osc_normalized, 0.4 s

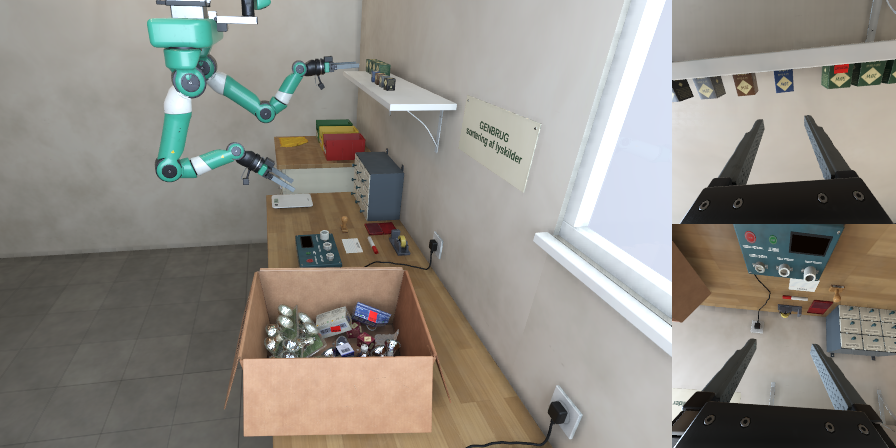R 324 -165 340, 82 1 -57, -1 100 0, 80. L 637 204 742, 100 0 7, 0 100 0, 59. Base. Camera 247 -1655 929, 15 88 -46, 99 -16 2

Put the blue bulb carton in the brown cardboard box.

[0.000, 0.000, 0.000, 0.000, 0.000, 0.000, -1.00, 0.148, 0.015, -0.073, 0.010, 0.113, -0.049, -0.40, 0.000, 0.000, 0.000]
